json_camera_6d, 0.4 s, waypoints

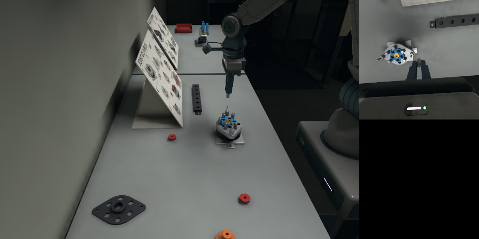R 176 -110 930, 0 83 55, 1 -55 83, 10. Camera 563, -1 -84 -55
{"arm": {"position": [0.176, -0.110, 0.930], "rotation": [-1.000, -0.001, 0.010, 0.009, -0.552, 0.834], "gripper": 0.010}}

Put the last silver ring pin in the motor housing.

{"arm": {"position": [0.205, -0.048, 0.872], "rotation": [-1.000, 0.004, 0.002, -0.001, -0.542, 0.840], "gripper": 0.000}}
